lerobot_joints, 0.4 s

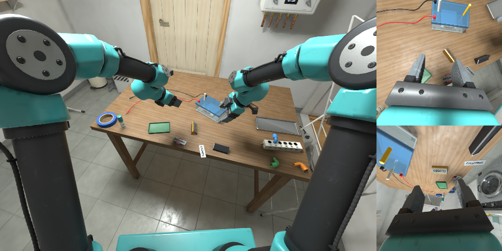R joints -4 28 107 11 32 82, 602 -204 173, 22 44 -87, -97 2 -23, 72. L joints -18 35 101 25 15 121, 662 37 212, 44 -54 -72, -77 -64 1, 58. Camera 49 -4 700, 67 -3 -74, -5 -100 0
{"right_j1.pos": -4.3, "right_j2.pos": 28.4, "right_j3.pos": 107.3, "right_j4.pos": 10.8, "right_j5.pos": 31.8, "right_j6.pos": 81.8, "right_grip.pos": 77, "left_j1.pos": -18.0, "left_j2.pos": 34.5, "left_j3.pos": 101.1, "left_j4.pos": 24.6, "left_j5.pos": 15.4, "left_j6.pos": 121.3, "left_grip.pos": 61}

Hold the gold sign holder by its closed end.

{"right_j1.pos": -10.1, "right_j2.pos": 32.7, "right_j3.pos": 108.8, "right_j4.pos": -10.7, "right_j5.pos": 31.9, "right_j6.pos": 76.9, "right_grip.pos": 67, "left_j1.pos": -16.4, "left_j2.pos": 44.3, "left_j3.pos": 83.2, "left_j4.pos": 21.4, "left_j5.pos": 45.1, "left_j6.pos": 117.0, "left_grip.pos": 45}
